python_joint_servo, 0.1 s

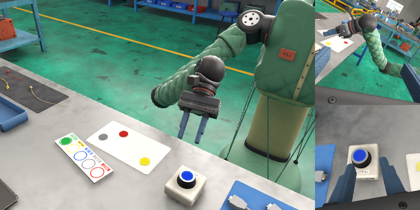R joints 50 29 -32 114 -150 91 34, 864 -151 132, 76 15 -63, 17 -99 -3, 38. L joints 33 28 2 132 -84 73 -1, 609 165 283, 26 -96 -7, -94 -27 21, 110. Torso joints 506. Camera 1366 61 588, -70 -45 -55, -56 83 4
right.servo_j([0.869, 0.499, -0.564, 1.989, -2.622, 1.585, 0.598])
right.gripper.move(0.038)
left.servo_j([0.578, 0.488, 0.029, 2.298, -1.466, 1.269, -0.023])
left.gripper.move(0.110)
torso.move(0.506)

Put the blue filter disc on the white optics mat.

right.servo_j([0.896, 0.449, -0.621, 1.909, -2.670, 1.576, 0.596])
left.servo_j([0.578, 0.488, 0.029, 2.299, -1.465, 1.268, -0.022])
